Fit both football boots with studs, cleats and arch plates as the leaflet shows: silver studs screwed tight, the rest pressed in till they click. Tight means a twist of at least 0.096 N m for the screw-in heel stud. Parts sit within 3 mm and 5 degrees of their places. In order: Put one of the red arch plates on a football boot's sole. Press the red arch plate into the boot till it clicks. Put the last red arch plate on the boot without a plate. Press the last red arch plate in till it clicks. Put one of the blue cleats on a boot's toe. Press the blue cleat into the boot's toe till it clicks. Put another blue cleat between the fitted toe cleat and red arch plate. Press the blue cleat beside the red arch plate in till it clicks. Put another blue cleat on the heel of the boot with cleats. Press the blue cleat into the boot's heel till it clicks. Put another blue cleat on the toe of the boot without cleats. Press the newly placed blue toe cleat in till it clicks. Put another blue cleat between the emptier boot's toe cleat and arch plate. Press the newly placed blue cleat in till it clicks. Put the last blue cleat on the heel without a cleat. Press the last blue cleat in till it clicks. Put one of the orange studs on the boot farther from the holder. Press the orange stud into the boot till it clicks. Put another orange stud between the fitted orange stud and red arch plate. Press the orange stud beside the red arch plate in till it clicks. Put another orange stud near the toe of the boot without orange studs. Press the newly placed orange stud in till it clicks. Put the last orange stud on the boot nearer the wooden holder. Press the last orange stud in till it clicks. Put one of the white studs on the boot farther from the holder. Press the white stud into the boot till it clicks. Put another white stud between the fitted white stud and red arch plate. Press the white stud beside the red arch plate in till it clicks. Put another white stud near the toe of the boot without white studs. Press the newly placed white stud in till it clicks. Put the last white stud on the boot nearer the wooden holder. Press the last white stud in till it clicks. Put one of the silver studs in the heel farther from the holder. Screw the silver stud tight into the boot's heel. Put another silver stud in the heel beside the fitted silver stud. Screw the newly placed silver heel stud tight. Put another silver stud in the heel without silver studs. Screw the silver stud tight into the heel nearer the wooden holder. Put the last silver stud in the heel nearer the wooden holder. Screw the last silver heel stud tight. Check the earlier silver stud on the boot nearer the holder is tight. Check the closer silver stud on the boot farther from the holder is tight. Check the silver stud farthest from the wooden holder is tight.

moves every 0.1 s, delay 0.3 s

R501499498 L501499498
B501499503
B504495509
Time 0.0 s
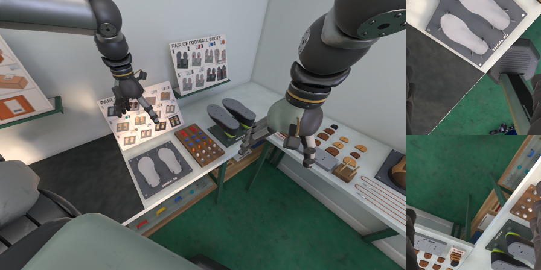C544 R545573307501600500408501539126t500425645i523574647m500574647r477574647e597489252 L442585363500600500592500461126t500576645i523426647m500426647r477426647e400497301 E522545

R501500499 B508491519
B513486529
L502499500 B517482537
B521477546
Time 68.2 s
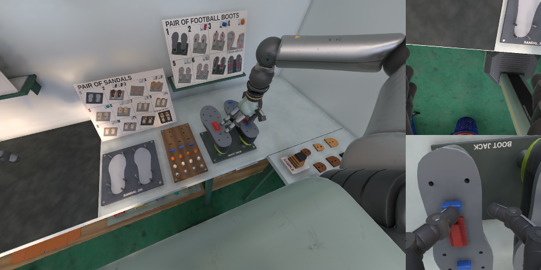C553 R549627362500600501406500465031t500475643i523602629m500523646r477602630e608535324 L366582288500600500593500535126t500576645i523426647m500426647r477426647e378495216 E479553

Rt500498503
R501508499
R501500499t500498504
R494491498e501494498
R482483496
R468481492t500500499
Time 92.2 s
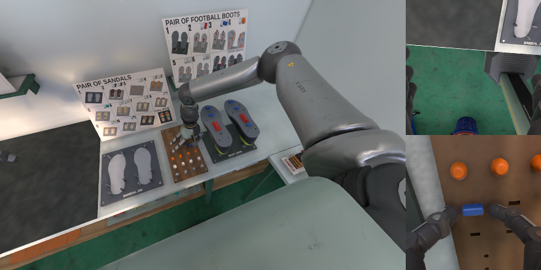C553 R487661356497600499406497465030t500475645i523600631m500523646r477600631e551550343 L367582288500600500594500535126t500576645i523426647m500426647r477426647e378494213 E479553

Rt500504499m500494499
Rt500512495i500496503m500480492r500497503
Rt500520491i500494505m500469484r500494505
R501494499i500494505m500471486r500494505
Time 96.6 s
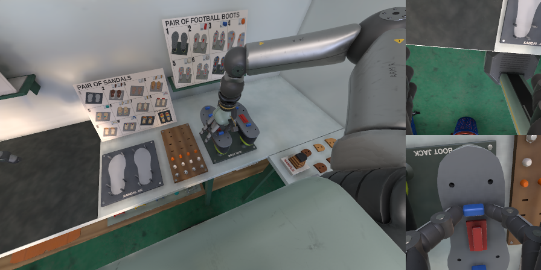C553 R522630350497600499406497465023t500479644i523580645m500520646r477585643e591532333 L366582288500600500594500535126t500576645i523426647m500426647r477426647e378495214 E479553

R500496499t500499500i500513491r500510493
R500491499r500511491
R495489497i500508494r500508493
R487490494t500499500i500508493r500505496
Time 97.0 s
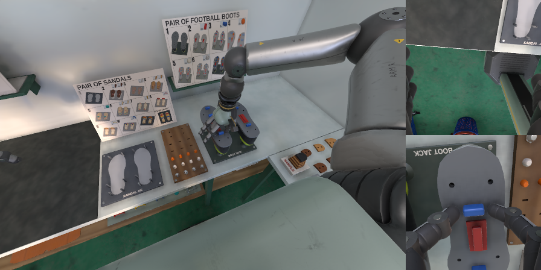C553 R522630350497600499406497465030t500476644i523588641m500523646r477591638e591532333 L366582288500600500594500535126t500576645i523426647m500426647r477426647e378495214 E479553

R485494493r500503498
R489498494i500504496
R494502496i500503498r500504497
R498507498
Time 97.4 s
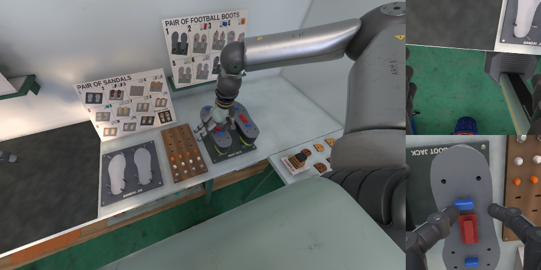C553 R519626349497600499406497465031t500475644i523599632m500523646r477598633e589530333 L366582288500600500594500535126t500576645i523426647m500426647r477426647e378495214 E479553

R501510499
R501513499t500499501e496504502
R501514499r500502498
R500513499
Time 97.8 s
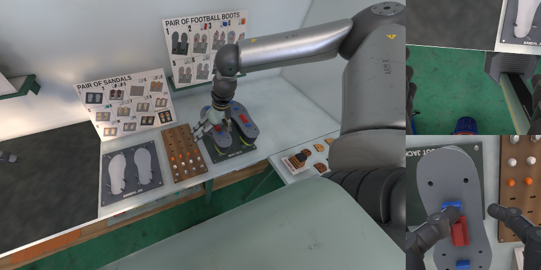C553 R516627348498600499406498465031t500475644i523603629m500523646r477602630e586530335 L367582288500600500594500535126t500576645i523426647m500426647r477426647e378495214 E479553

Rt500498503
Rt500497503
hold
R501508499t500499502m500497500r500502498
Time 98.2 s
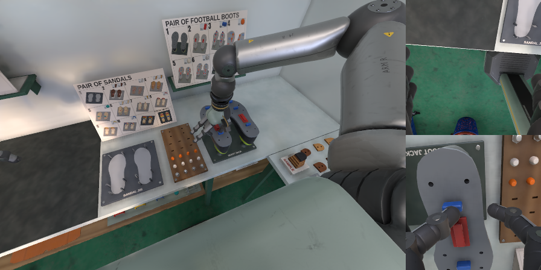C553 R516627349499600501406499465030t500476643i523603629m500523646r477601631e584529336 L366582288500600500594500535126t500576645i523426647m500426647r477426647e378495215 E479553

R501499499t500501502m500496500
R494490497
R482482494t500504501r500502498
R468481490t500504499i500499501m500494498r500501499
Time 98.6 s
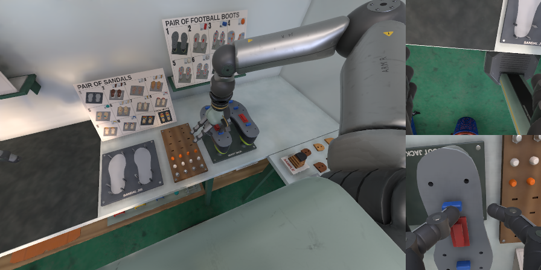C553 R516627349500600500406500465030t500476643i523603629m500523646r477601631e584529336 L366582288500600500594500535126t500576645i523426647m500426647r477426647e378494215 E479553

R455488487t500501500i500500499m500500501r500502498e458490509
R449495486t500503499i500499500m500497499e450493509
R448499486t500500501i500501499m500502501r500504496e448498507
R449503487e449503505
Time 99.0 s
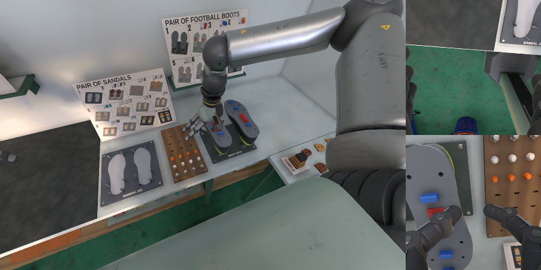C553 R505620346497600499406497465021t500478645i523602629m500518645r477600632e579526336 L366582288500600500594500535126t500576645i523426647m500426647r477426647e378494214 E479553

R450509487i500501500e448507503
R456518488r500503498e452512501
R462530489
R472540492t500500499r500503497
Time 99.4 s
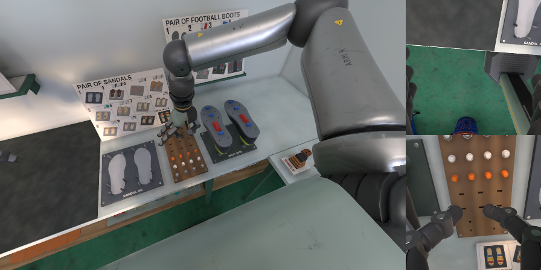C553 R485621341498600499406498465022t500479645i523603628m500518646r477600632e557525339 L367582288500600500594500535126t500576645i523426647m500426647r477426647e379494214 E479553

R484547496r500501499
R493548498
R499544499e489527501
R501534500e492519500
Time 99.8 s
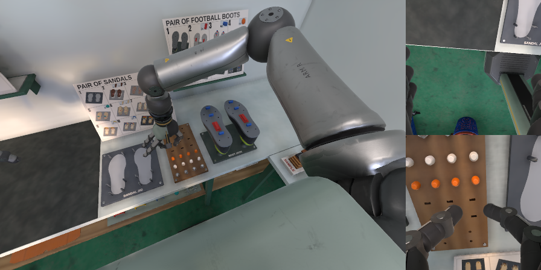C553 R467636336498600499406498465022t500479645i523602630m500519646r477602629e538533340 L367582288500600500594500535126t500576645i523426647m500426647r477426647e379494214 E479553

R501523500
R502514499
R502505499
hold
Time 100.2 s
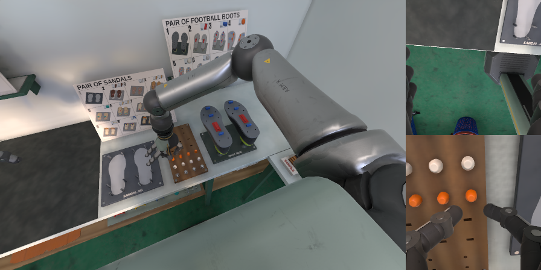C553 R465653336498600499406498465022t500479645i523602630m500519646r477602629e532545340 L367582288500600500594500535126t500576645i523426647m500426647r477426647e378494213 E479553

hold
R502505500
R502512501
R501513500
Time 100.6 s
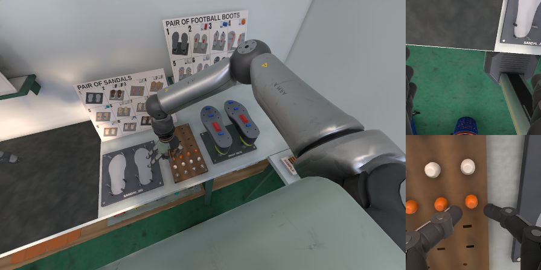C553 R465657336498600499406498465023t500479645i523602630m500519646r477602629e531548340 L367583288500600500594500535126t500576645i523426647m500426647r477426647e378495214 E479553

R501509500
R501504500500500500500
hold
hold
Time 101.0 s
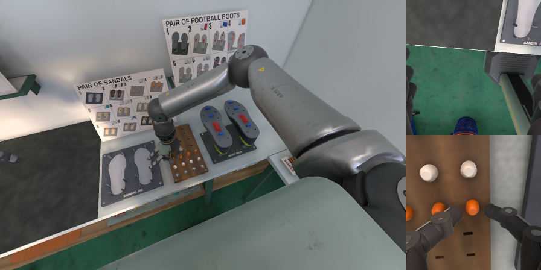C553 R466661336498600499406497465023t500479645i523602630m500519646r477602629e531550340 L367583288500600500594500535126t500576645i523426647m500426647r477426647e378495214 E479553

Rt500500501
Rm500499500
Rt500504500m500496500
Rt500505500
Rm500496500
Rt500505500m500495500
Rt500505500
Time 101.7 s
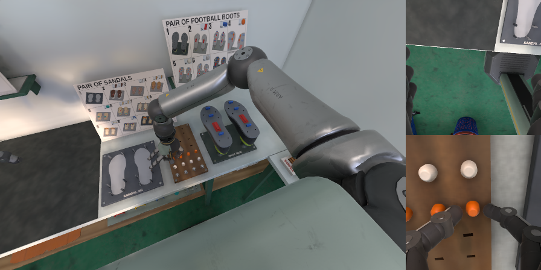C553 R466662337498600499406498465021t500479645i523602630m500518646r477602629e530551340 L367583288500600500594500535126t500576645i523426647m500426647r477426647e378495214 E479553

Rt500501500m500499500
R501501499t500508496i500499501m500487494r500497502
R501499499t500516492i500496504m500475487r500494505
R501491499t500518491i500492506m500473485r500494505
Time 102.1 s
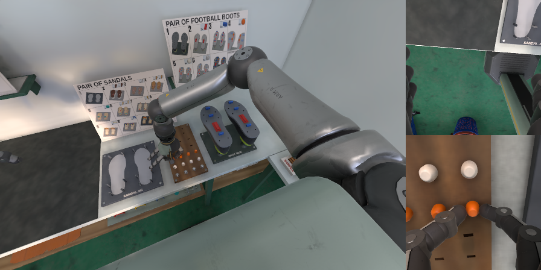C553 R466662337498600499406498465013t500483645i523602630m500514647r477602629e530551340 L367583288500600500594500535126t500576645i523426647m500426647r477426647e378495214 E479553

R501480500t500516493i500492506m500476488r500494505
R501465500i500494505r500494505
R502454499i500493504r500493505e508472500
R504448501i500493504r500493504e511467499
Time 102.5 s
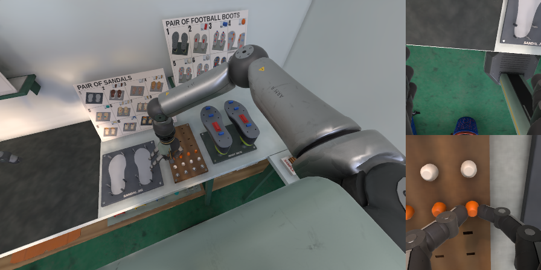C553 R466659336498600499406498465008t500485644i523596634m500511645r477597634e531550340 L367583288500600500594500535126t500576645i523426647m500426647r477426647e378495214 E479553

R508447504i500494504r500494504e513468498
R515450511i500493504r500494504e519469498
R523457517i500493504r500493504e526472498
R532468524i500496502r500496502
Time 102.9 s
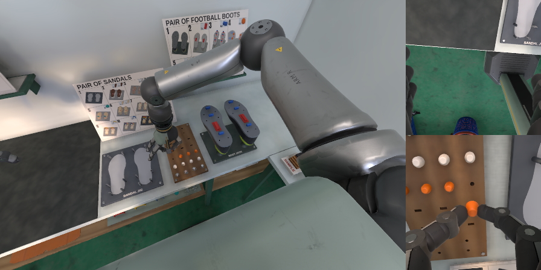C553 R466639337497600500406497465008t500485644i523588640m500511645r477589639e535538340 L367582288500600500594500535126t500576645i523426647m500426647r477426647e379494214 E479553

R538478530i500497501
R542489533t500515494i500497501m500479490r500498501
R543496534t500509496i500496502m500486494r500497501
R543499533t500507498m500490496
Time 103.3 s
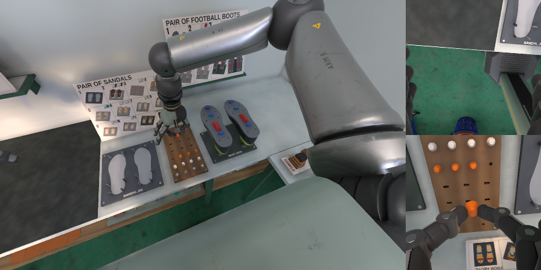C553 R478622346497600499406497465008t500485644i523582643m500511645r477583643e547526339 L367582288500600500594500535126t500576645i523426647m500426647r477426647e379494214 E479553

R543499533r500497501e528499497
R543499533r500497501e525498496
R543499533r500498501e522501497
R544500534e520502497
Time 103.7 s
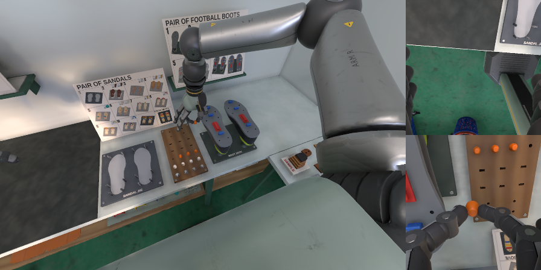C553 R496620361497600499406497465009t500485644i523579645m500512646r477580644e563526339 L367582288500600500594500535126t500576645i523426647m500426647r477426647e378494214 E479553

R543500533t500507497m500491496
R542500533
R542500532
R538504529
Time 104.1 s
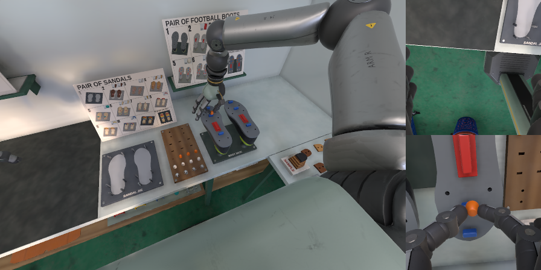C553 R515621376497600498406497465009t500485645i523578645m500512646r477578645e574526337 L367582288500600500594500535126t500576645i523426647m500426647r477426647e378495214 E479553

R530508523
R519511514
R510511507
R504507502
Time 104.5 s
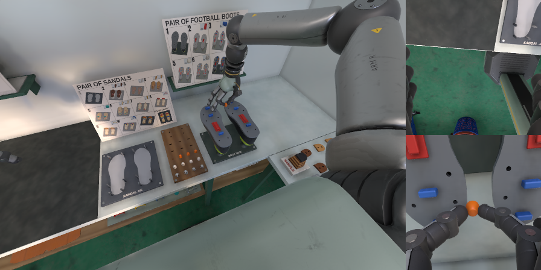C553 R532622389497600498406497465010t500485644i523578645m500512646r477578645e579528336 L366582288500600500594500535126t500576645i523426647m500426647r477426647e378495214 E479553

hold
R500499499501500500500
hold
hold
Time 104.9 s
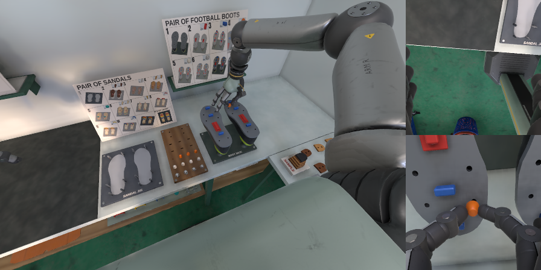C553 R536626392497600498406497465010t500485644i523578645m500512646r477578645e580531337 L367582287500600500594500535126t500576645i523426647m500426647r477426647e378495213 E479553

R500502499
R499504499
R499505499
R500505499e495500501
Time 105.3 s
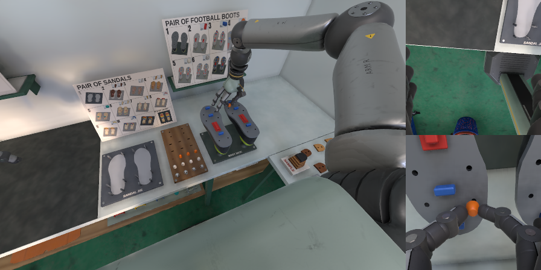C553 R535626393497600499406497465010t500485644i523578645m500512646r477578645e580531337 L367582288500600500594500535126t500576645i523426647m500426647r477426647e378495214 E479553

R501505499
R500503499
hold
hold
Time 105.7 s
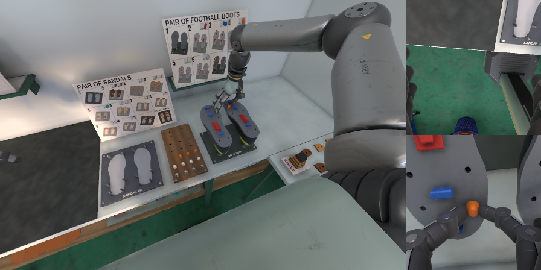C553 R535628393497600499406497465010t500485644i523578645m500512646r477578645e579531337 L367582288500600500594500535126t500576645i523426647m500426647r477426647e378494213 E479553

hold
Rt500504499m500495498
Rt500499500m500499500
Rm500501500
Rt500499500
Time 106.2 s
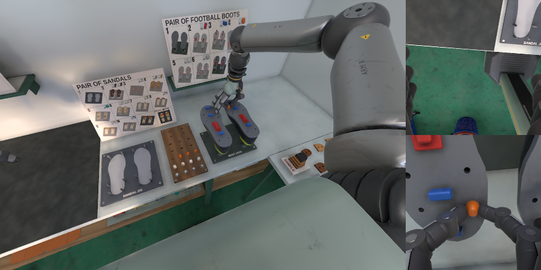C553 R535629393497600499406497465010t500485644i523578645m500512646r477578645e579531337 L366582288500600500594500535126t500576645i523426647m500426647r477426647e378494213 E479553

Rt500499500m500501500
Rt500499500m500501500
Rt500496500m500504500
hold
Ri500504498r500505498
Ri500514492m500502500r500513493
R501496499r500516491
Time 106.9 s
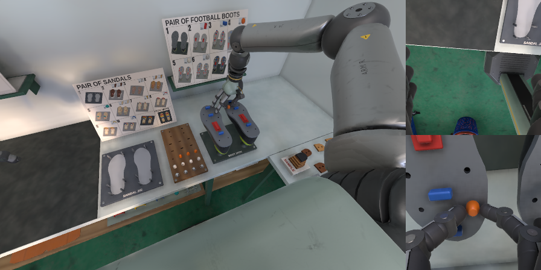C553 R535629393497600499406497465015t500482645i523578645m500515646r477578645e579531337 L367582288500600500594500535126t500576645i523426647m500426647r477426647e378494213 E479553

R500490498i500514492m500501500r500515491
R496488497i500512491r500513491
R490490495i500510492m500501500r500509493
R488495494i500507494r500506495
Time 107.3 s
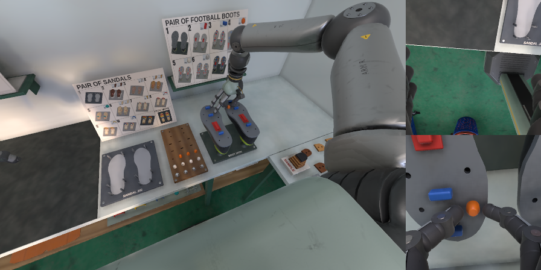C553 R535629393497600499406497465021t500480645i523585641m500518646r477585642e579531337 L367582288500600500594500535126t500576645i523426647m500426647r477426647e378494213 E479553

R491498495
R496502497
R499507498i500501499
R500511498
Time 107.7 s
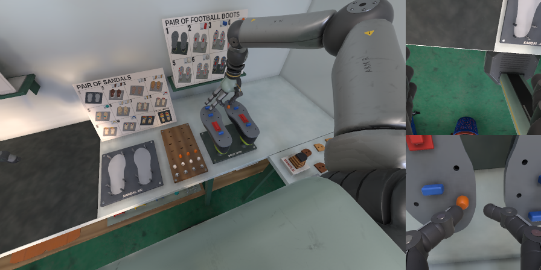C553 R531625391497600499406497465022t500480645i523600631m500519646r477601631e578529337 L367582288500600500594500535126t500576645i523426647m500426647r477426647e378494214 E479553

R501513498
R501514499t500498501
R500514499t500498502
hold
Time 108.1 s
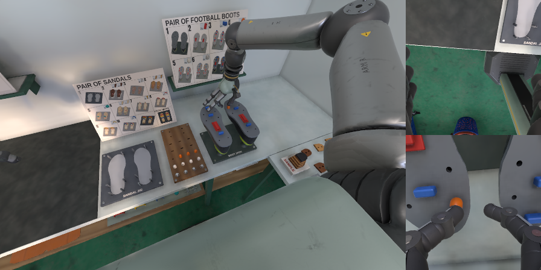C553 R530626391498600500406498465021t500480644i523602629m500519646r477602630e577530338 L366582288500600500594500535126t500576645i523426647m500426647r477426647e378494214 E479553

Rt500497503
hold
R501508498t500496504
R501500498
